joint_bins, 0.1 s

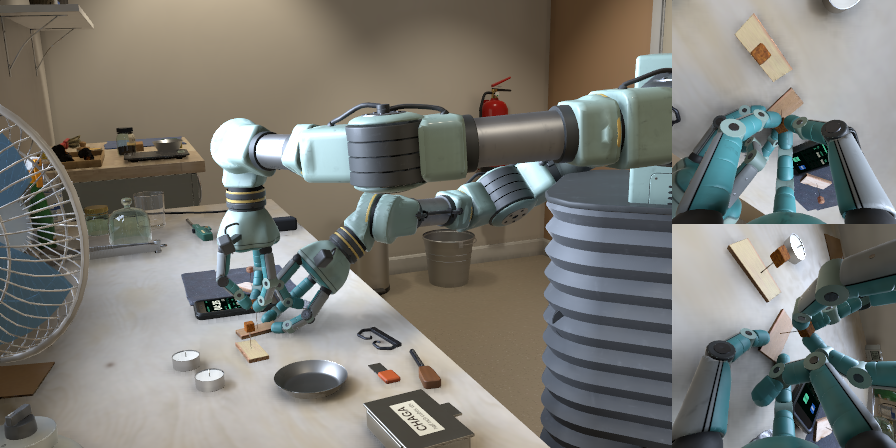R joints 59 -20 -68 53 40 -50 97, 604 320 24, 55 61 -57, 84 -36 41, 29, tips 0 -28 148, -18 -10 95, -18 9 152. L joints 87 39 -89 61 -125 106 34, 617 347 53, 1 1 -100, 70 71 1, 7, tips 0 9 144, 12 -6 145, -11 -4 145. Torso joints 257. Camera 17 1154 407, 47 -85 -23, -88 -47 -4

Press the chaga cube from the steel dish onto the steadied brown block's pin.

128 128 128 128 128 128 128 52 128 128 128 128 128 128 128 128 128 128 129 128 128 128 128 128 0 128 128 128 128 128 128 128 128 128 128
